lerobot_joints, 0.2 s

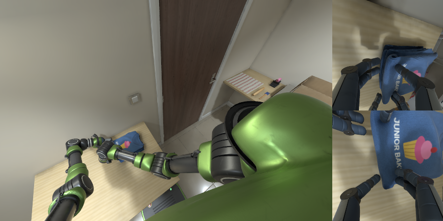R joints -44 24 65 14 -66 124, 505 155 954, 18 -26 -95, 2 -96 27, 31, tips 0 -25 146, 12 23 147, -12 24 147. L joints 12 32 42 63 -92 76, 617 177 954, -4 -41 -91, 10 -91 41, 31, tips 0 24 146, 12 -24 147, -12 -23 147. Torso joints 817. Base. Camera 101 -36 1817, 54 -32 -78, -50 -86 0
{"right_j1.pos": -43.7, "right_j2.pos": 24.0, "right_j3.pos": 64.7, "right_j4.pos": 13.6, "right_j5.pos": -66.2, "right_j6.pos": 124.4, "right_grip.pos": 25, "right_thumb_x.pos": 0.0, "right_thumb_y.pos": -24.6, "right_thumb_z.pos": 145.9, "right_index_x.pos": 11.5, "right_index_y.pos": 23.5, "right_index_z.pos": 146.9, "right_middle_x.pos": -11.5, "right_middle_y.pos": 23.7, "right_middle_z.pos": 146.8, "left_j1.pos": 11.8, "left_j2.pos": 31.7, "left_j3.pos": 42.4, "left_j4.pos": 62.6, "left_j5.pos": -91.6, "left_j6.pos": 76.4, "left_grip.pos": 25, "left_thumb_x.pos": 0.0, "left_thumb_y.pos": 24.5, "left_thumb_z.pos": 145.7, "left_index_x.pos": 11.5, "left_index_y.pos": -23.7, "left_index_z.pos": 146.7, "left_middle_x.pos": -11.5, "left_middle_y.pos": -23.4, "left_middle_z.pos": 146.7, "t1.pos": 817.0, "forward.pos": 0.0, "left.pos": 0.0, "turn_left.pos": 0.0}

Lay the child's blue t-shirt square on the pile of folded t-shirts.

{"right_j1.pos": -43.2, "right_j2.pos": 23.5, "right_j3.pos": 65.4, "right_j4.pos": 15.9, "right_j5.pos": -65.3, "right_j6.pos": 123.0, "right_grip.pos": 30, "right_thumb_x.pos": 0.0, "right_thumb_y.pos": -28.7, "right_thumb_z.pos": 145.9, "right_index_x.pos": 11.5, "right_index_y.pos": 27.6, "right_index_z.pos": 146.9, "right_middle_x.pos": -11.5, "right_middle_y.pos": 27.7, "right_middle_z.pos": 146.8, "left_j1.pos": 11.2, "left_j2.pos": 30.8, "left_j3.pos": 45.2, "left_j4.pos": 59.9, "left_j5.pos": -91.4, "left_j6.pos": 78.2, "left_grip.pos": 31, "left_thumb_x.pos": 0.0, "left_thumb_y.pos": 29.0, "left_thumb_z.pos": 145.7, "left_index_x.pos": 11.5, "left_index_y.pos": -27.8, "left_index_z.pos": 146.7, "left_middle_x.pos": -11.5, "left_middle_y.pos": -27.8, "left_middle_z.pos": 146.7, "t1.pos": 817.0, "forward.pos": 0.0, "left.pos": 0.0, "turn_left.pos": 0.0}
